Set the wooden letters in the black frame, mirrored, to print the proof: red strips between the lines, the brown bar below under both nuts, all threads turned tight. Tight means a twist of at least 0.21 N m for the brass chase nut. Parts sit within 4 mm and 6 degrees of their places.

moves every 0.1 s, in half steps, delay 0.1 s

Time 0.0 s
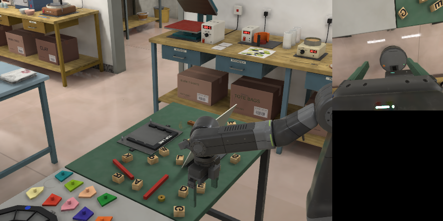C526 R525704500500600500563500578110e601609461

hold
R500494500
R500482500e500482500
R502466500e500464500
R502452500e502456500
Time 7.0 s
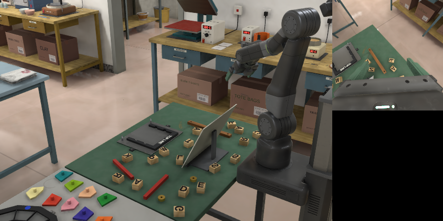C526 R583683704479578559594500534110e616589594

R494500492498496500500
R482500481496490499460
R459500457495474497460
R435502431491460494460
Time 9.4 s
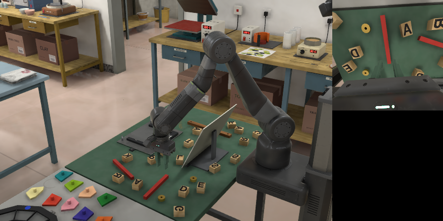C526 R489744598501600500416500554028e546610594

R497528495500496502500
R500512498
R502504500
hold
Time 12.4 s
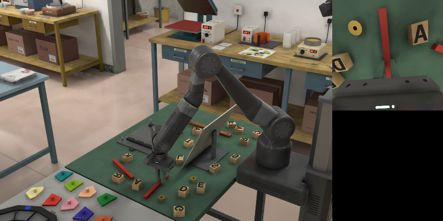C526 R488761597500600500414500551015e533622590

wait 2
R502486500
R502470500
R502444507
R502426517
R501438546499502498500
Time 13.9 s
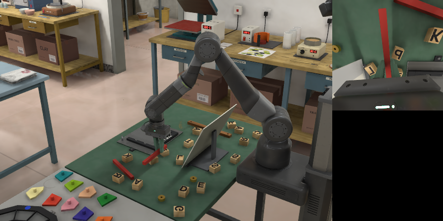C526 R486746640506600495416508554015e537617618

R499498630497502495500
R497498629497502495500
R497498629497504497500
R496500627497504497500
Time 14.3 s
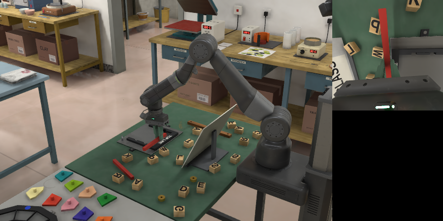C526 R485746669510599492418513556015e534623635

R497500621497504495500
R498506602
R500514578499502498500
R500526543
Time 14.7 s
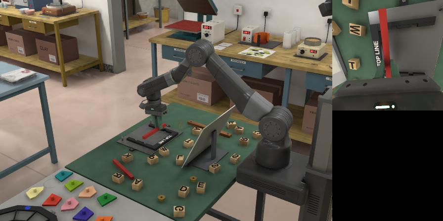C526 R484747695512599489420517557015e532634651

R500534516
R501528502
R502516500
hold
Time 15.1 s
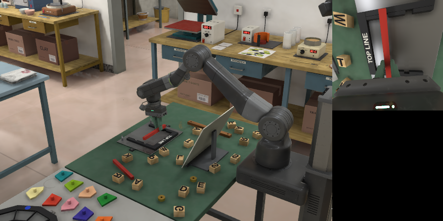C526 R484753701513598488420518558015e530640656

R500500498
hold
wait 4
R500500498
hold
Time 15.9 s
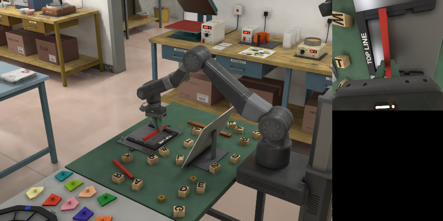C526 R484754701513598488420517558015e530641656

hold
R502498499
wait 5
R503498497
hold
R501502496
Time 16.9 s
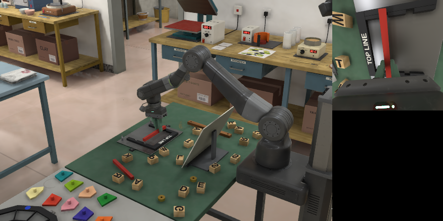C526 R484754700513598488420517558015e530641656

R501506496
R502508499
R502508499
R504504501
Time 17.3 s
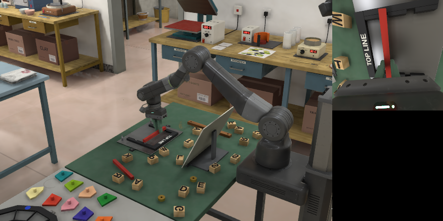C526 R484756700513598488420517558015e529641656

R504502501502500499500
hold
hold
R500498500
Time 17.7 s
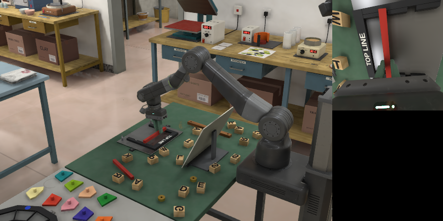C526 R484757700514598489420517558015e529642656

R498500501502500500500
R500502500506500508500
R500506498513500515500
R502506499514500518500
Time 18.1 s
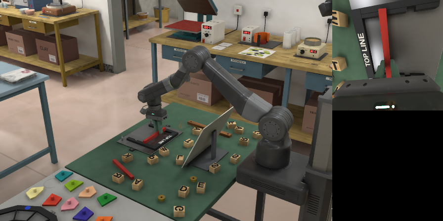C526 R484757700510599493420512558015e529641655

R502508499511500515500
R502508499506500510500
R500504498503500505500
R500500498501500502500
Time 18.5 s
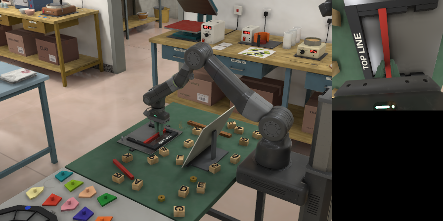C526 R484759700500600500419501559015e532636653

hold
hold
R502500499500500500511
hold
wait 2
